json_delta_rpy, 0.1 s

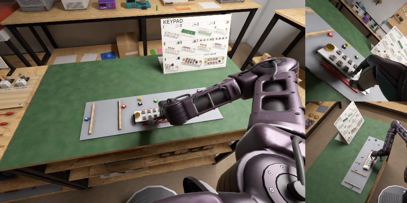R 393 -198 55, 3 0 -100, 97 -25 3, 8, tips 12 24 104, 13 53 104, 5 36 62, -8 34 55, -18 33 50. Base. Head -24 52. Camera 117 -31 559, 57 -25 -78, -40 -92 0

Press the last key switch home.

{"arm": {"grip": 0.11}}
